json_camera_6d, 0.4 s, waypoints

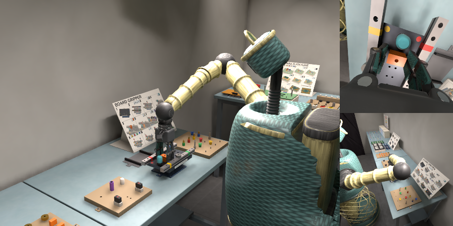R -24 212 1605, 0 95 32, -81 -19 55, 50. Base. Camera 783, 0 -95 -32
{"arm": {"position": [-0.024, 0.212, 1.605], "rotation": [-0.584, 0.256, -0.770, -0.812, -0.185, 0.553], "gripper": 0.050}, "base": [0.000, 0.000, 0.000]}

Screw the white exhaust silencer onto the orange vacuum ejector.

{"arm": {"position": [-0.025, 0.184, 1.595], "rotation": [-0.584, 0.253, -0.771, -0.812, -0.191, 0.552], "gripper": 0.050}, "base": [0.000, 0.000, 0.000]}
